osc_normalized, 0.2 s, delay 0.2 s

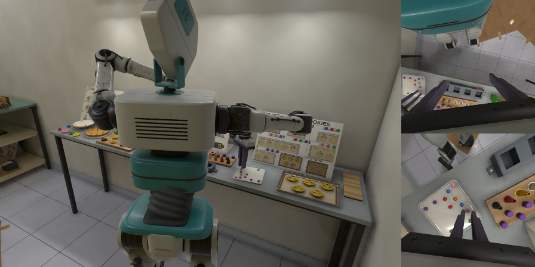R 422 -304 33, 0 0 -100, 85 53 0, 18. L 300 41 244, 0 0 -100, 0 100 0, 128. Base. Camera -758 -194 688, 92 9 -38, 10 -99 1

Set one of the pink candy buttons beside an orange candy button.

[-0.001, -0.003, -0.022, 0.000, 0.000, 0.000, 0.72, 0.000, 0.000, 0.000, 0.000, 0.000, 0.000, -1.00, 0.000, 0.000, 0.000]
